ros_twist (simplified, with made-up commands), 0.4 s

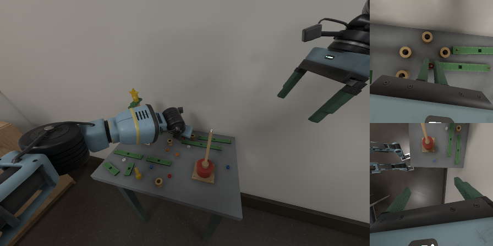R 492 -296 1139, 0 26 -97, 100 0 0, 110. L 673 2 844, 46 -20 -87, -39 -92 0, 14. Base. Head 0 38. Camera 209 0 1299, 79 0 -62, 0 -100 0

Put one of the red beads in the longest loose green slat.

right_twist: {linear: {x: 0.000, y: 0.000, z: 0.000}, angular: {x: 0.00, y: 0.00, z: 0.00}}
right_gripper: {position: 0.110}
left_twist: {linear: {x: -0.003, y: 0.001, z: -0.022}, angular: {x: 0.00, y: 0.00, z: 0.00}}
left_gripper: {position: 0.000}
cmd_vel: {linear: {x: 0.000, y: 0.000}, angular: {z: 0.000}}
head: {pan: 0.00, tilt: 0.00}
